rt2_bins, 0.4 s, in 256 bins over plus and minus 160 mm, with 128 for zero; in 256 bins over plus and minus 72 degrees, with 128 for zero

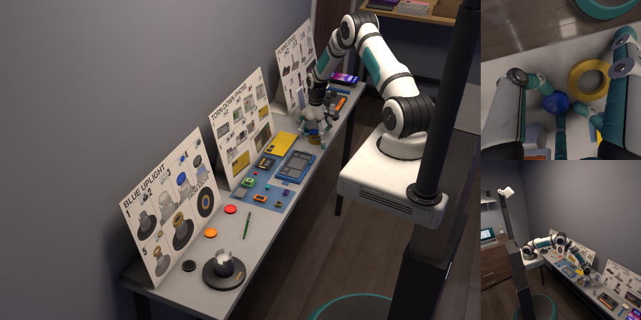R 514 -390 -1, 0 0 -100, 87 50 0, 42, tips 0 -30 132, 108 -35 134, 16 22 132, -17 23 132, -106 -34 134. Base. Camera -221 1293 1166, 44 -68 -58, -84 -54 0

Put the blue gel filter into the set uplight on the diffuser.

0 129 128 140 128 128 128 190 128 128 128 127 128 129 128 128 128 128 128 128 128 128 129 128 128 128
